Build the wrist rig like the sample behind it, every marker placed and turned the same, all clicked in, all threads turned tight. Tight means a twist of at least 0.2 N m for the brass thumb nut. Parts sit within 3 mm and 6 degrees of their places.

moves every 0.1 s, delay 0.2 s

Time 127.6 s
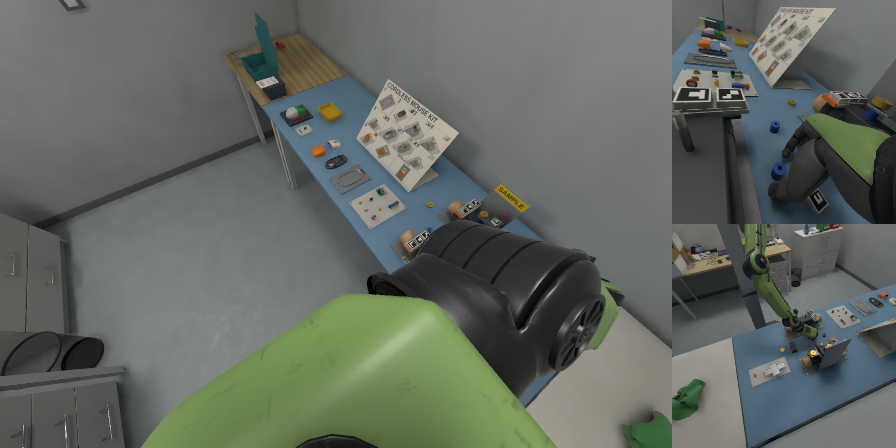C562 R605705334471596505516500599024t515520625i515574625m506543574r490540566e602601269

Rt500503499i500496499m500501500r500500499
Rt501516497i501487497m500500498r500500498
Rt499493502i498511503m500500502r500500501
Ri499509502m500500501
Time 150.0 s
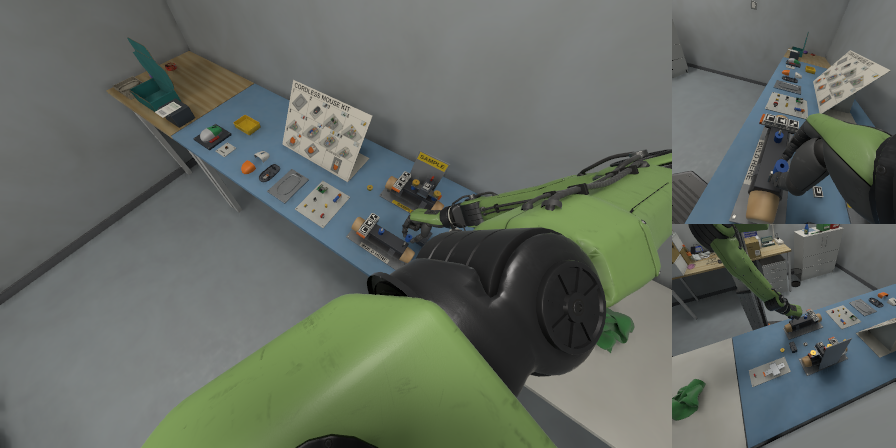C562 R563672332480595475430504571006t516532624i516560625m506545563r490543556e610563299

R497500497502497501500
R498500497502497501500
hold
hold
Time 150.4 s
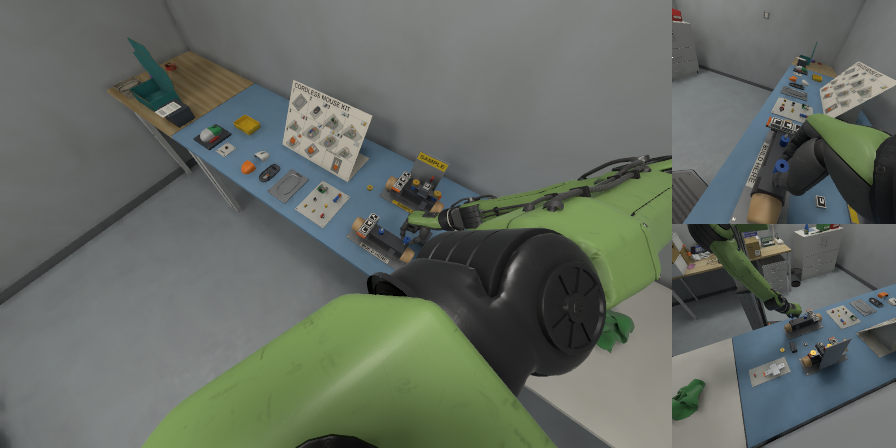C562 R562672331480596478425500567006t516532624i516560625m506545563r490543556e611564297

hold
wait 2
R500501500500502500500
R501503500500504500500
R501503500501504500500
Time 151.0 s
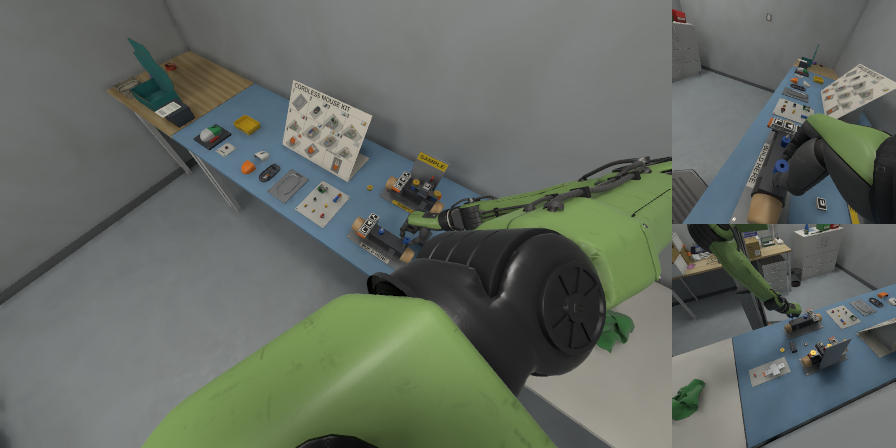C562 R562673330480596478425499566006t516532624i516560625m506545563r490543556e611565297

R500502500501503500500
R500501500
R500501500500502500500
hold
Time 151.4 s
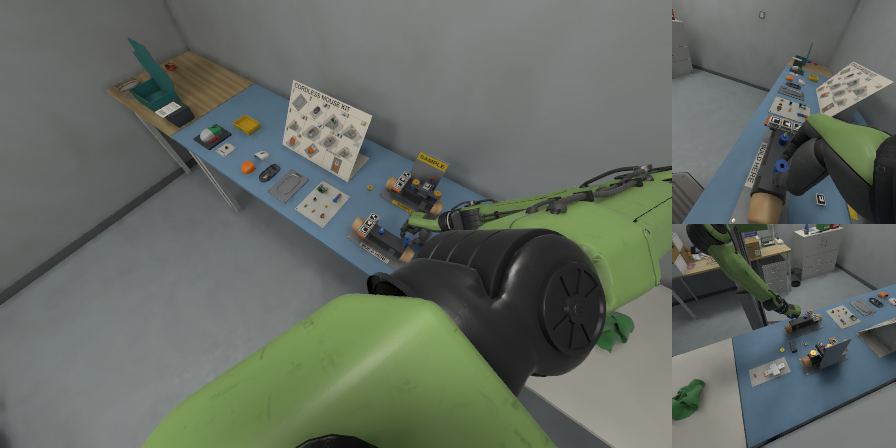C562 R562674331479596480428499570006t516532624i516560625m506545563r490543556e611566295

hold
hold
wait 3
R500501500500501499500
R500502500501503499500
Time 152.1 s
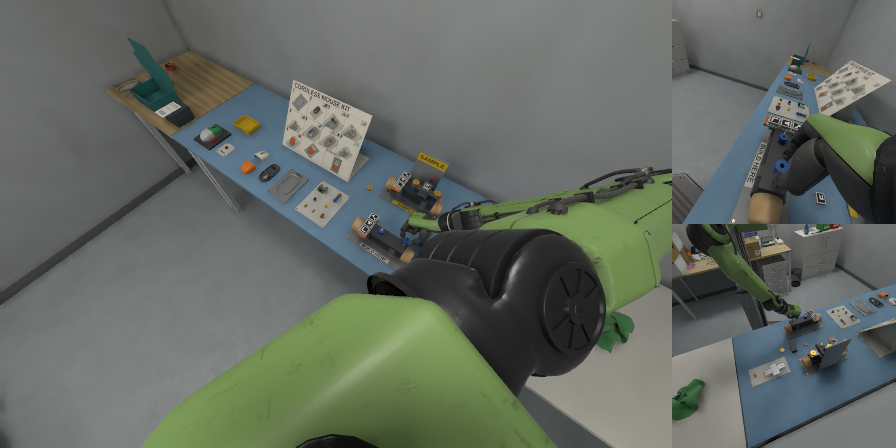C562 R562674331479596480429499570006t516532624i516560625m506545563r490543556e612567294

R499503499500504500500
R499503499500504500500
R500503500500503500500
R500502500500504500500
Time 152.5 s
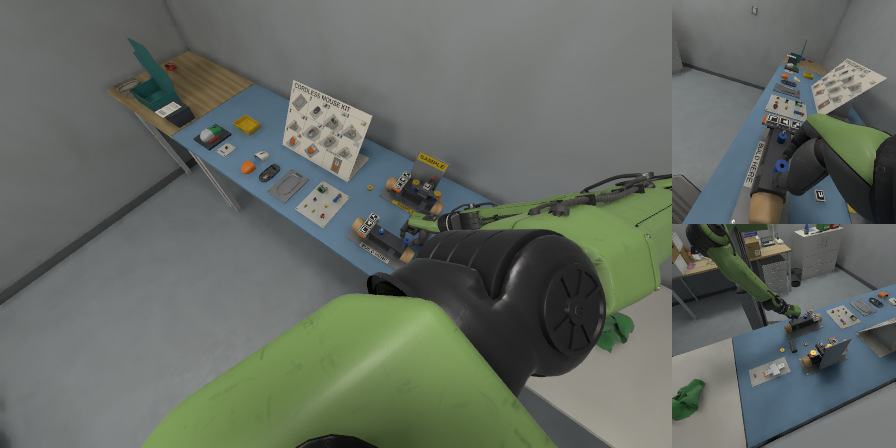C562 R562675331479596481432499574006t516532624i516560625m506545563r490543556e612568292

R500504500500506500500
R500505499500507500500
R500505499500507500500
R500505500501507500500
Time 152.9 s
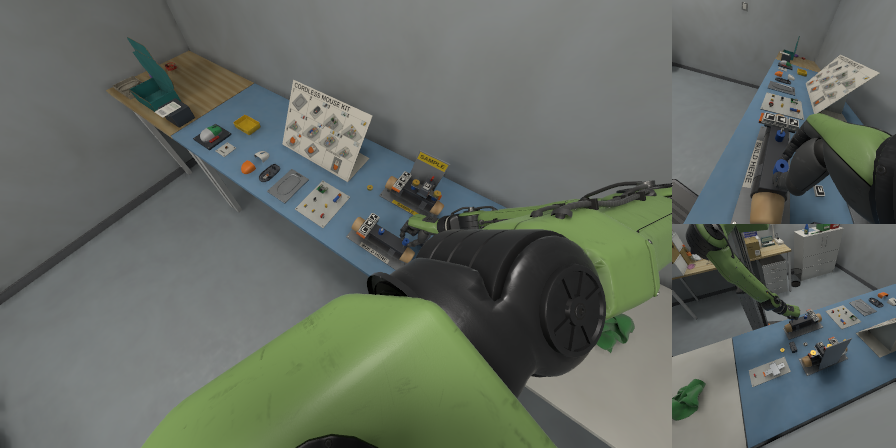C562 R562676330477596483437499578006t516532624i516560625m506545563r490543556e613570290

R500505500501507500500
R501505500500507500500
R500505499500506500500
R500506499500506500500
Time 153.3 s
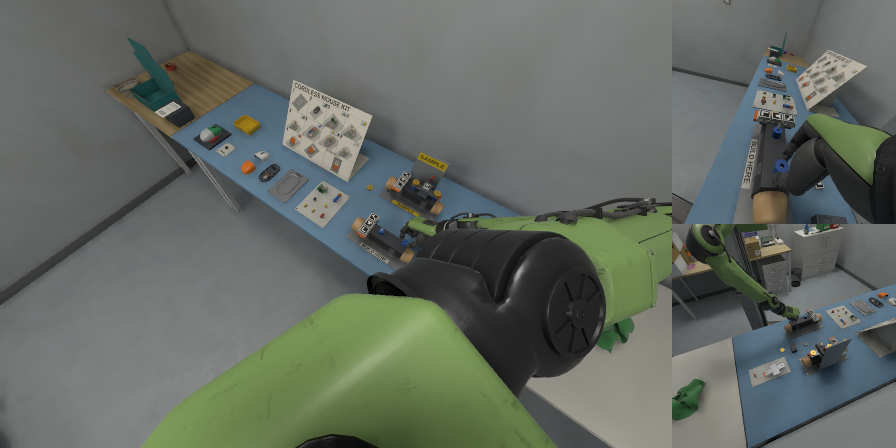C562 R562679331476596486445499584006t516532624i516560625m506545563r490543556e613574285

R500505500500506500500
R500505500500506500500
R500505500500506500500
R500506500500506500500
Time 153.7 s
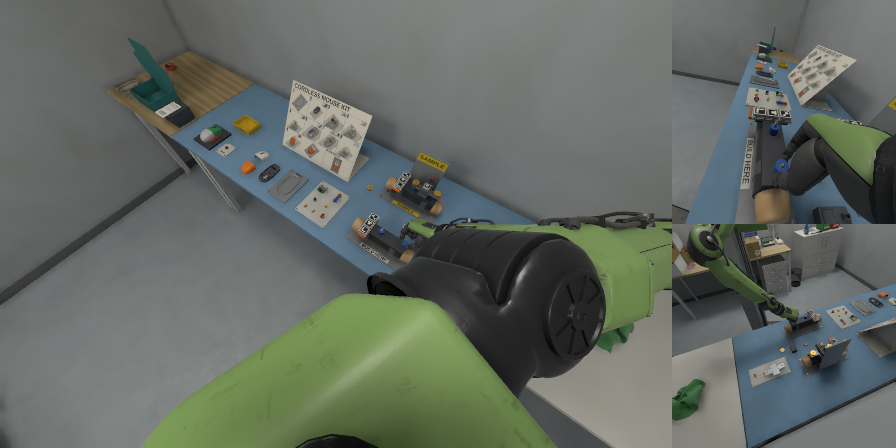C562 R562681331474596488453499588006t516532624i516560625m506545563r490543556e613577281

R500505500500506500500
R500505499500505500500
R500505499500505500500
R500504500500504500500
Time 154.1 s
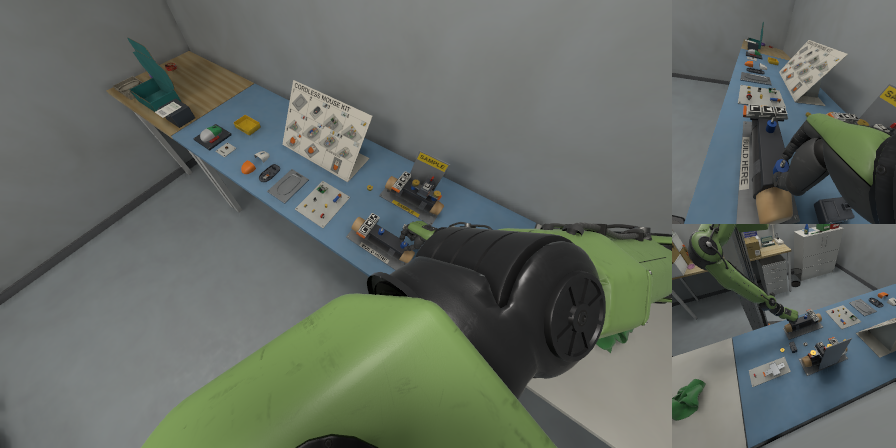C562 R562683330473596490462499592006t516532624i516560625m506545563r490543556e612581277

hold
R500501500
hold
hold
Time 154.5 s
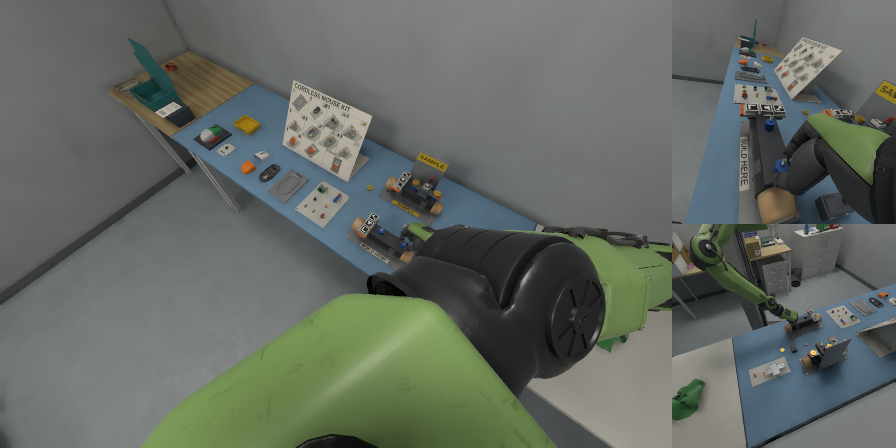C562 R562684331473596491465498594006t516532624i516560625m506545563r490543556e612583276

hold
Rt501515495i502486495r500501499
R500500500t501511497i501489497
Rt500504499i500496499r500499500
Rt500499500i500501500r500499501
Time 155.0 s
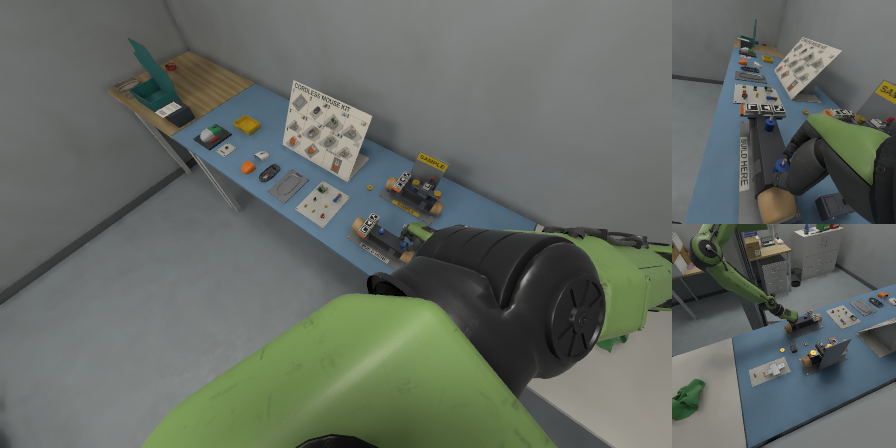C562 R562684331473596491465498594005t516532624i516560625m506545563r490543556e612583276

Rt500498500i500502500
Rt500497500i500503500
Rt500496500i500504500
Rt500494500i500507500m500498503r500499504
Rt499496500m500497505r500499505
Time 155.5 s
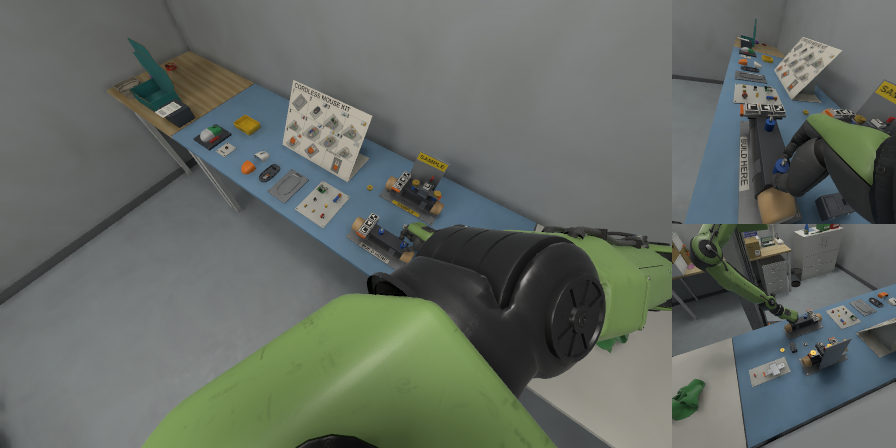C562 R562684330473596491465499594010t516529624i516563625m506545563r490542557e612582275

Rm500499507r500499505
Rm500500506r500499505
R500499500m500500503r500499504
R500495501499497499500m500500502
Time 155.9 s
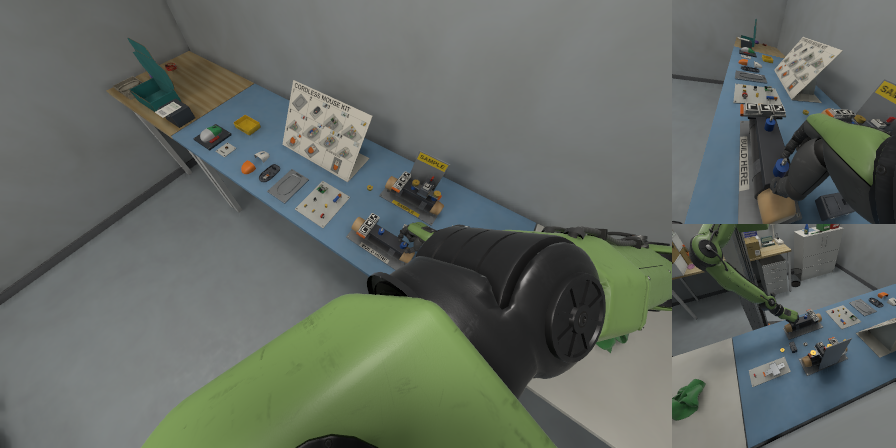C562 R562684330473596491465499594016t515524624i516569625m506542568r490541561e612582275

R501490501497495499500m500500502r500500502
R501486502495492500500r500500501
R503485503493491500500t500495500i499504500m500501502
R512490507492497497500t500487500i499513500
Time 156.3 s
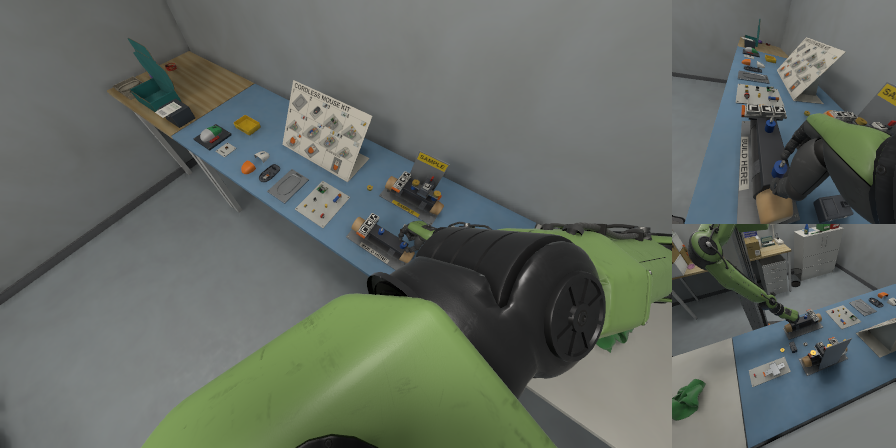C562 R563682331474596488461501592017t515524624i516570626m506542572r490540566e613576282

R522497510492505493500t500479500i500520500
R528503511494512491500t500477500i500522500
R529507510497515490500
R529508509500516490500
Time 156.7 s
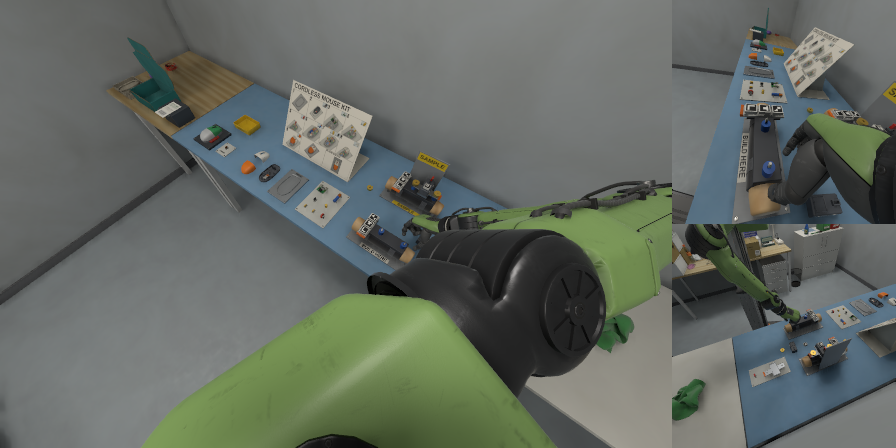C562 R568678333479595478459512590036t515512624i515583626m506543574r490540566e612568291

R529507508501516491500t500498500
R530505507501517491500
R530503507501517491500
R530502507502516491500
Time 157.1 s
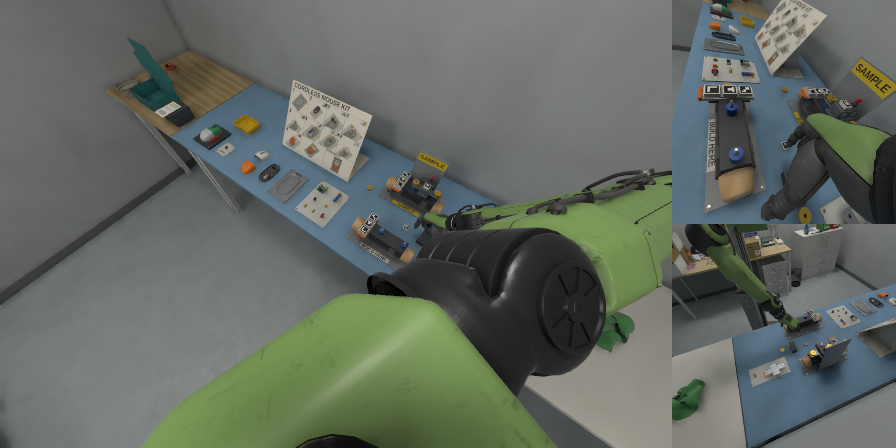C562 R580681337487597480482518597059t515496624i515597626m506543574r490540566e612567293

R531501506503516491500
R531500505504516491500
R531498505504516491500
R531498504504516491500
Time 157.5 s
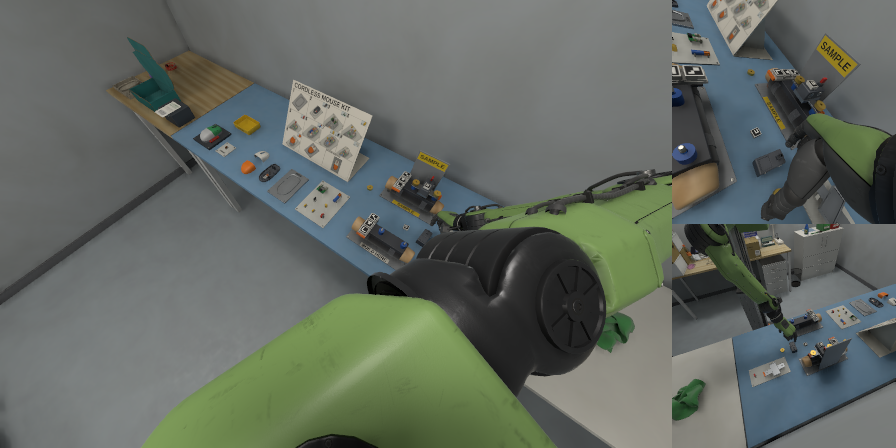C562 R595682340496599485511516598059t515496624i515597626m506543574r490540566e612567292

R531496504505516491500
R531495503505516491500
R531493502506516491500
R531492501506515491500
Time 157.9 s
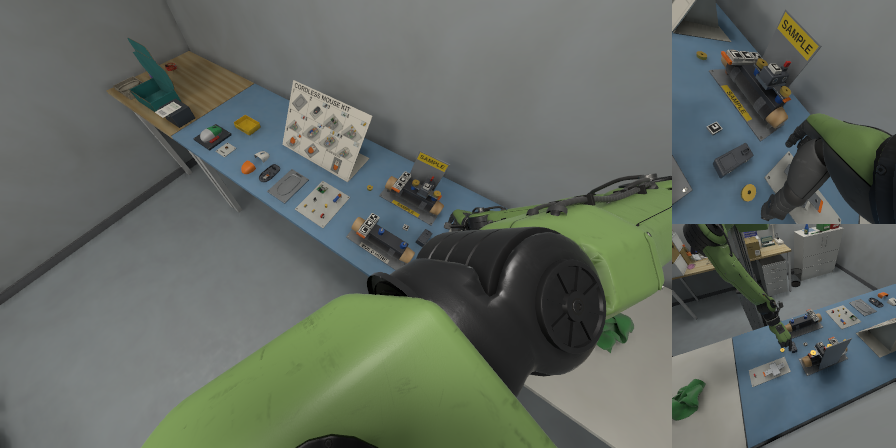C562 R607682342504599490532508594059t515496624i515597626m506543574r490540566e613567291

R531491500507515491500
R530490500507515491500
R529489499508514491500
R525490499507512492500
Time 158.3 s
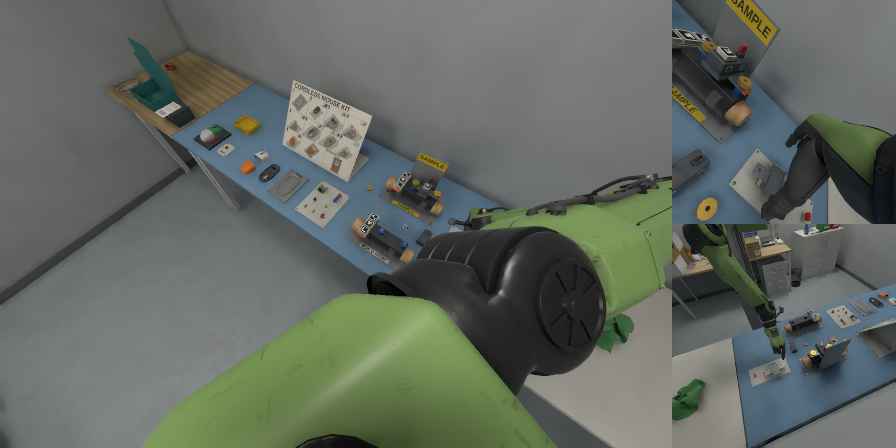C562 R622678343517599498555493583059t515496624i515597626m506543574r490540566e613567291

R520491499506509493500
R514493499505507495500
R510494499503505496500
R505497500502503498500
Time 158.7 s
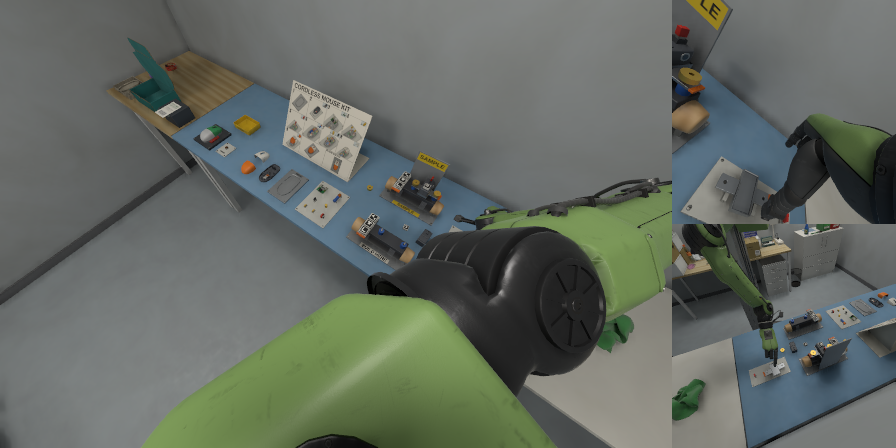C562 R631674343526596503565480573059t515496624i515597626m506543574r490540566e613568290

R502498500
hold
hold
hold
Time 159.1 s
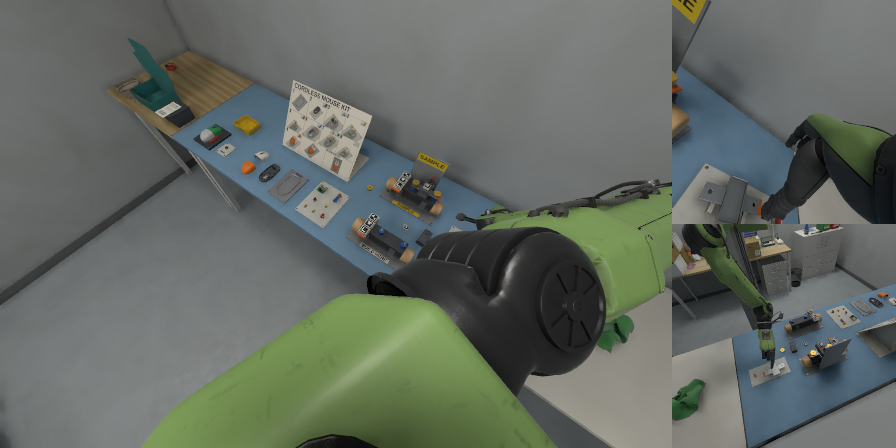C562 R634673343530595505568475569059t515496624i515597626m506543574r490540566e613568290

hold
R499500500
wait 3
R500502500e500501502
R500508500e500507502
R499517500e500517500
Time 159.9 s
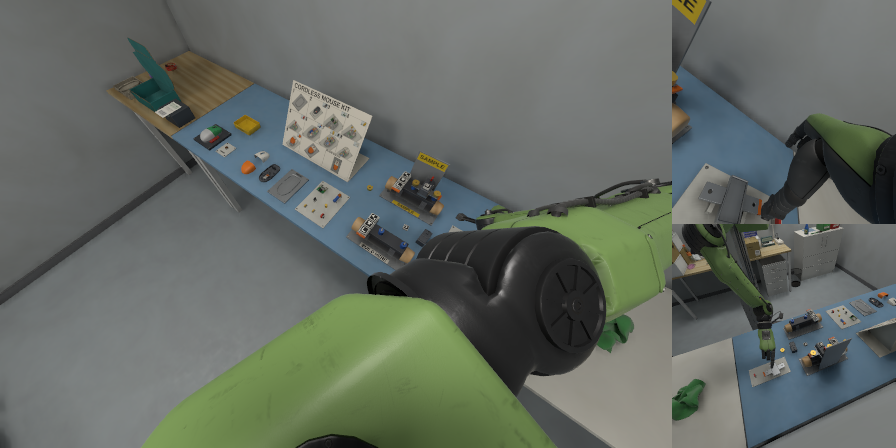C562 R634673343529595505568476569059t515496624i515597626m506543574r490540566e613568290

R499524500e500526496
R500528500e500531493
R500527499e500530494
R500523499e500524499
